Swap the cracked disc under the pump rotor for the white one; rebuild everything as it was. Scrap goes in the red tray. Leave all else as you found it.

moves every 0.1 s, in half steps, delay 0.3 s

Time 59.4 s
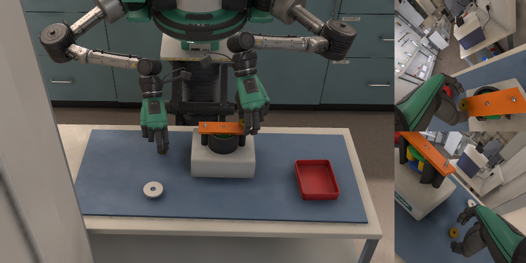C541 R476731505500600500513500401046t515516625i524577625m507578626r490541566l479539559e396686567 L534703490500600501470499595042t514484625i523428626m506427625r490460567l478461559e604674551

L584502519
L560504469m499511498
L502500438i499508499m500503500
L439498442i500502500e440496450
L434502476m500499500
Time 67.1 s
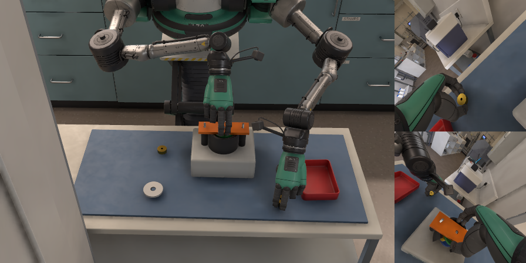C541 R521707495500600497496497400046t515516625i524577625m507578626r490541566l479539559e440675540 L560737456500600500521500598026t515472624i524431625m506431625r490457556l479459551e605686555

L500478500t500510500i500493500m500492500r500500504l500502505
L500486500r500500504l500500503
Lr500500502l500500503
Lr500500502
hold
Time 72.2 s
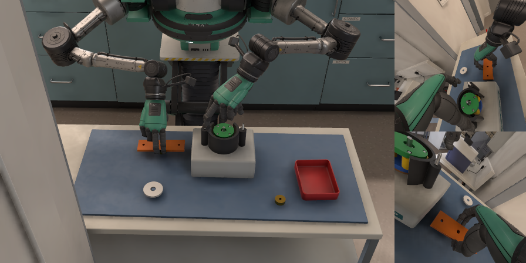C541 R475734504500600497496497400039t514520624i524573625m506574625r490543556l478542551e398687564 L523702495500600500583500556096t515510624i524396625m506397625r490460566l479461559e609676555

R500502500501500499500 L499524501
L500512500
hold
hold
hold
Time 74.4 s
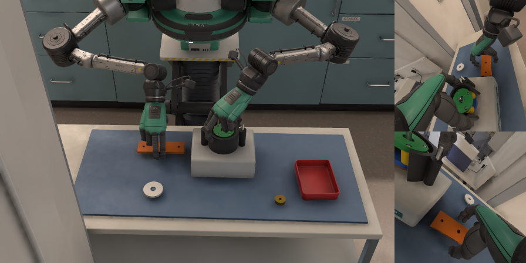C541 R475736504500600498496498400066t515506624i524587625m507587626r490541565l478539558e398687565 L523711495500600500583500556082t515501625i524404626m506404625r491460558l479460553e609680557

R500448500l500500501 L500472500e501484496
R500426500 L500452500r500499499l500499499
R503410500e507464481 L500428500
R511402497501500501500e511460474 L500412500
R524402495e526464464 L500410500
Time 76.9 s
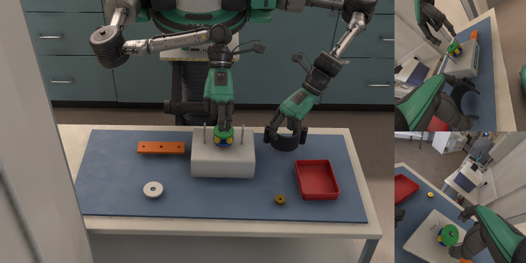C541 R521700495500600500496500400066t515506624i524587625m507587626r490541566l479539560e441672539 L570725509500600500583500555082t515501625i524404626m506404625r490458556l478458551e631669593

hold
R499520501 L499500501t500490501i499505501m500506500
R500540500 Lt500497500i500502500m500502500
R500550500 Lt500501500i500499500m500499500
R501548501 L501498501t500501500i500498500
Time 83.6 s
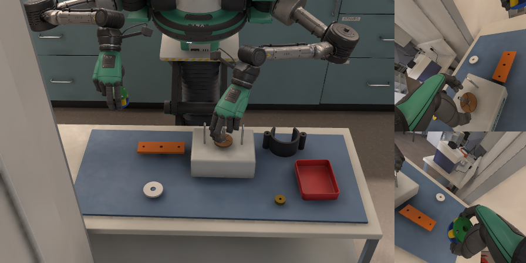C541 R447697512500600501496501400052t515513624i524580625m506580625r490542556l478542551e381670586 L523713495500600500553500585058t515489624i524417625m506417625r490460566l479461560e609681557

L501504501
hold
hold
Lt500497500i500503500m500503500
Lt500491500i500509500m500508500
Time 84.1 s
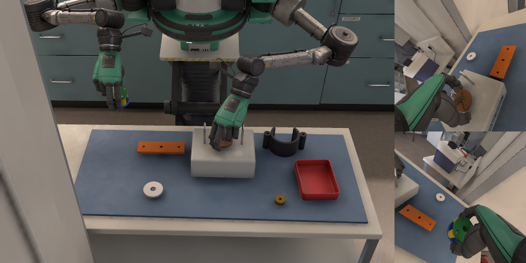C541 R447697512500600501496501400052t515513624i524580625m506580625r490542556l478542551e381670586 L523720495500600500553500585058t515489624i524417625m506417625r490460566l479461560e609683558

Lt500498500i500501500m500501500
Lt500496500i500502500m500501500r500500499l500500499
Lt500492499i499504500m500502499r500500497l500500497
Lt501487498i499506499m500505498l501500497
Ri498492499m501493498r500501500 Lt501489498i499506499m500505499r500500497
Lt501487498i499510499m500508499r500500497l501499497
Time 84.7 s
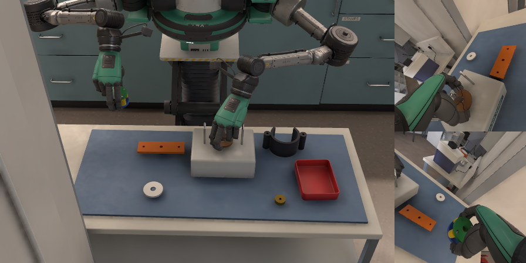C541 R447697512500600501496501400052t515513624i524580625m506580625r490542556l478542551e381670586 L523720495500600500553500585049t515484624i524420625m506420625r490460566l479461559e610683558

L500496500r500500497
L500494500r500500497l500500498
L500488500t500487498r500500497l500500498
L500478500
L500466500m500506499r500499497l500499498
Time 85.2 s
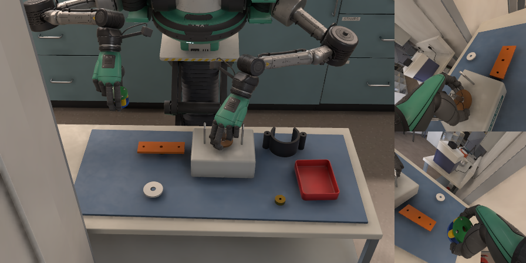C541 R447697512500600501496501400052t515513624i523580625m507580625r490543556l478542551e381670586 L523719495500600500553500585045t516482624i524421625m506422625r490460561l479460555e610683558

L500452500e498476493
L500442500
L500438500r499499499l500499499
L507442498
L534444488
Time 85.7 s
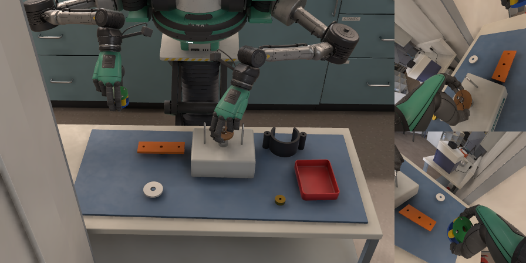C541 R447697512500600501496501400052t515513624i523580625m507580625r490543556l478542551e381670586 L523711495500600500553500585045t515482624i524422625m506423625r491459557l479459552e609680557

L565450476r500498499
L588466468500498500500
L598482467
L601494464
L601498464
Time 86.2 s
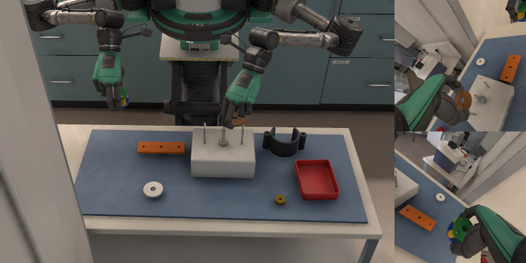C541 R447697512500600501496501400052t515513624i523580625m507580625r490543556l478542551e381669586 L532696492499600500553500585045t515482624i524422625m506423625r490458556l478458551e611675557

L601500464500498497500
L600502465e522488526
L600504465
L600510465
L594526465
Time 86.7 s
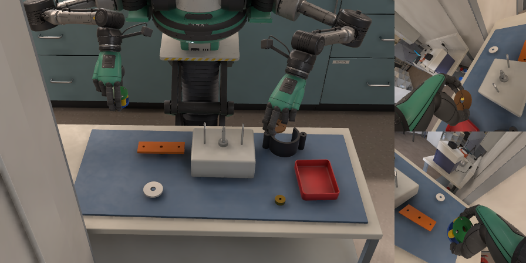C541 R447697512500600501496501400052t515513624i523580625m507580625r490543556l478542551e381669586 L559695483500600500552500585045t515482624i524422625m506423625r490457556l478458551e619673567

L586546468500498500500
L569568477
L549584483
L528598491
L514598497
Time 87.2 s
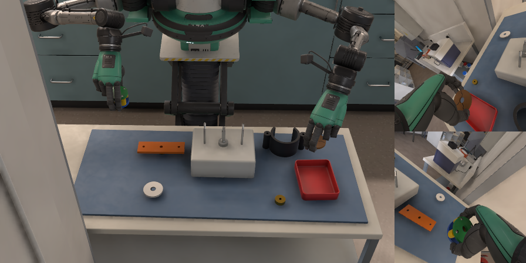C541 R447697512500600501496501400052t515513624i523580625m507580625r490543556l478542551e381670586 L583703474500600500552500586045t515482624i524422625m506423625r490457556l478458551e622673571

L506576500499498499500
L501546501
L499520501
L499508501
hold
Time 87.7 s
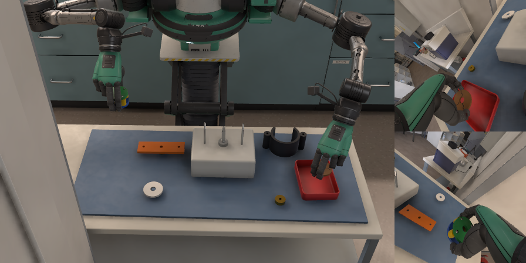C541 R447697512500600501496501400052t515513624i523580625m507580625r490543556l478542551e381670586 L589725472500600500551500586045t515482624i524422625m506423625r490457556l478458551e623679573

Rt500515498i500492499m500494499
hold
hold
L493502502499504501500
L489508503e500496500
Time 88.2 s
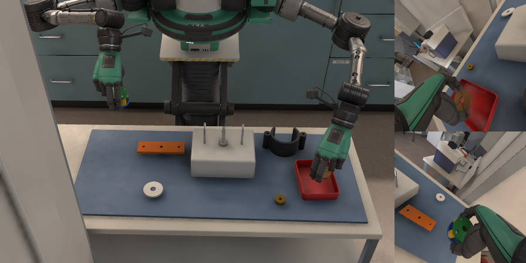C541 R447697512500600501496501400052t515513624i523580625m507580625r490543556l478542551e381670586 L589727472501600500551500586045t515482624i524422625m506423625r490457556l478458551e623680574

L490518502501504501500
L497526500
L499534501
L501532501
L501524501
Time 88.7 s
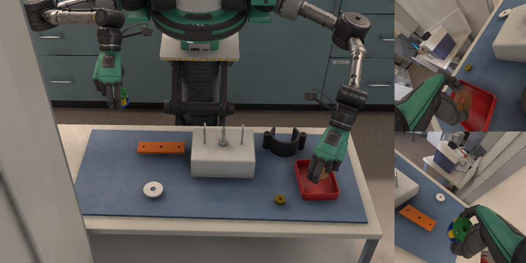C541 R447697512500600501496501400052t514513624i524580625m507580625r490543556l478542551e381669586 L587730473500600500553500585045t515482624i524422625m506423625r490457556l478458551e622680573

Rt502515498 L501516501
L500506500
hold
hold
hold
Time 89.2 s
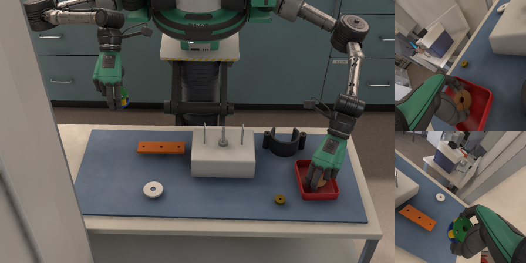C541 R447697512500600501496501400052t515513624i524580625m507580625r490543556l478542551e381669586 L587737473500600500553500585045t515482624i524422625m506423625r490457556l478458551e622682573

Lt501493499i500504499m500503499
Lt500501500i500501500m500501500
Li500499500m500499500
Lt500501500i500498500m500498500
Lt500501500i500497500m500497500
Lt500502500i500497500m500497500
Lt500505500i500497500m500496500r500501504l500501502
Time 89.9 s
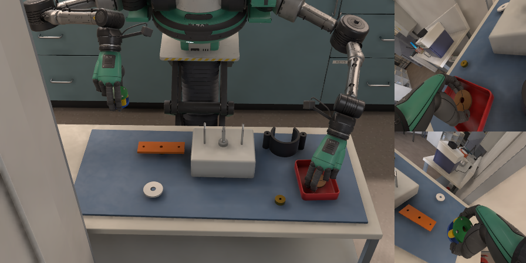C541 R447697512500600501496501400052t515513624i524580625m507580625r490543556l478542551e381669586 L587737473500600500553500585048t515484624i524421625m506422625r490457556l478458551e621682573

Ll500502505
Lr500502507l500501504
hold
L499494501r500499503l500500502
L499486501r500500502
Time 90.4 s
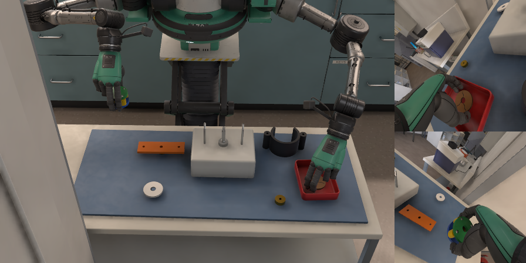C541 R447697512500600501496501400052t515513624i524580625m507580625r490543556l478542551e381669586 L587737473500600500553500585057t515488624i524417625m506417625r490458559l478460553e622682573

L500478500r500500502
L500476500l501500502
L497466500r500501501
L494448500r500501501
L477432498l500501501
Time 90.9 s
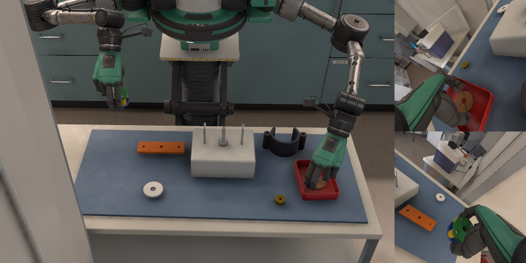C541 R447697512500600501496501400052t515513624i524580625m507580625r490543556l478542551e381669586 L587734473500600500553500585058t515489624i524417625m506416625r490459565l478460557e622681573

L453426497
L428434494
L411452495e479492466
L399472495e474496461
L397486492
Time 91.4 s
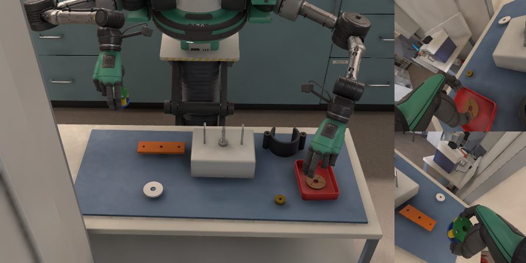C541 R447697512500600501496501400052t515513624i524580625m507580625r490543556l478542551e381669586 L582720472500600500553500585058t515489624i524417625m506416625r490460566l478461559e622678571

L395496494
L395498494
L395500494
L395498494
L395500494e445500456
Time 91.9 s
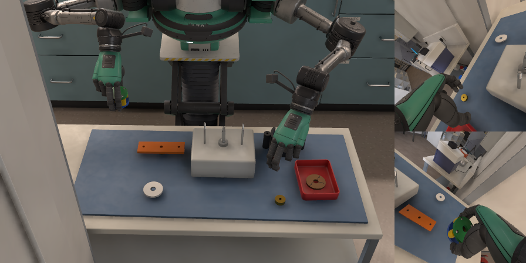C541 R447697512500600501496501400052t515513624i524580625m507580625r490543556l478542551e381670586 L556713470500600501553500585058t515489624i524417625m506416625r490460566l478461559e614678561

L395500494
L395498494
L395498494
L395498494497500500500
L395500494
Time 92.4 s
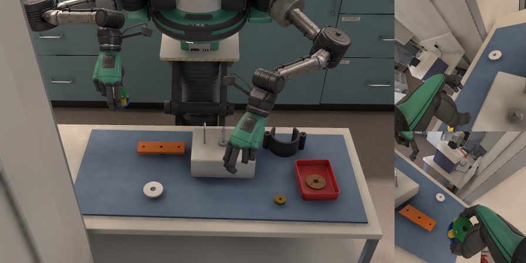C541 R447697512500600501496501400052t515513624i524580625m507580625r490543556l478542551e381670586 L529713468500600501553500585058t515489624i524417625m506416625r490460566l478461559e599680549

L395500494e419490472
L395502494
L398510494
L402526495
L414544495
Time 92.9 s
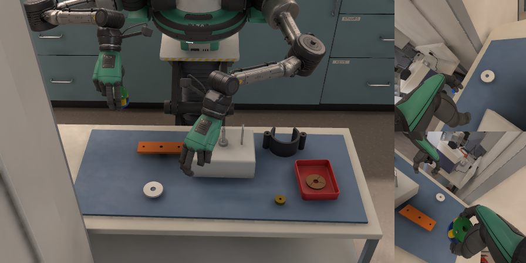C541 R447697512500600501496501400052t515513624i524580625m507580625r490543556l478542551e381669586 L501713466500600500553500585058t515489624i524417625m506416625r490460566l478461559e579679539

L432568496
L456572497
L479556499
L494532500
L501516501
